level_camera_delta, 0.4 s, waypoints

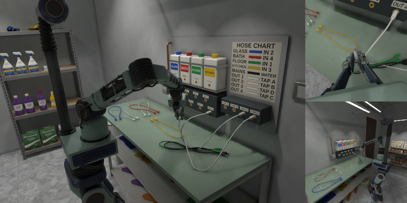R 136 512 1202, 13 87 47, 96 1 -28, 15. Base. Camera 700, -2 32 95, 100 6 0

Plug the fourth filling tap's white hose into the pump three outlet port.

R531482539500534500493 B500500500
